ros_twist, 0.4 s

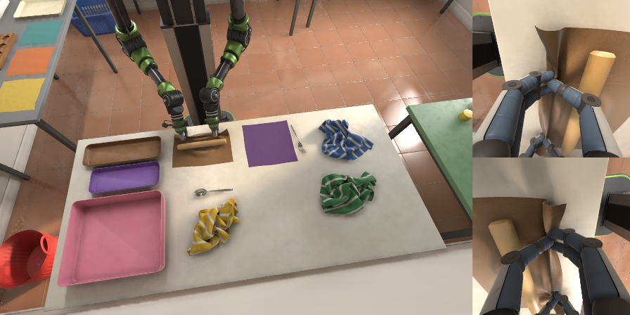R 367 -95 14, 0 0 -100, -100 0 0, 0, tips 0 -4 142, 12 7 144, -12 6 144. L 371 76 14, 0 0 -100, 100 0 0, 0, tips 0 2 140, 12 -4 143, -12 -3 143. Base. Camera 1044 117 1057, -44 5 -90, 13 99 -1

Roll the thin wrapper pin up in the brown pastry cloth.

right_twist: {linear: {x: 0.000, y: 0.000, z: 0.000}, angular: {x: 0.00, y: 0.00, z: 0.00}}
right_gripper: {position: 0.000}
right_thumb: {thumb_x: 0.000, thumb_y: 0.000, thumb_z: 0.000}
right_index: {index_x: 0.000, index_y: 0.000, index_z: 0.000}
right_middle: {middle_x: 0.000, middle_y: 0.000, middle_z: 0.000}
left_twist: {linear: {x: 0.000, y: 0.000, z: 0.000}, angular: {x: 0.00, y: 0.00, z: 0.00}}
left_gripper: {position: 0.000}
left_thumb: {thumb_x: 0.000, thumb_y: 0.000, thumb_z: 0.000}
left_index: {index_x: 0.000, index_y: 0.000, index_z: 0.000}
left_middle: {middle_x: 0.000, middle_y: 0.000, middle_z: 0.000}
cmd_vel: {linear: {x: 0.000, y: 0.000}, angular: {z: 0.000}}
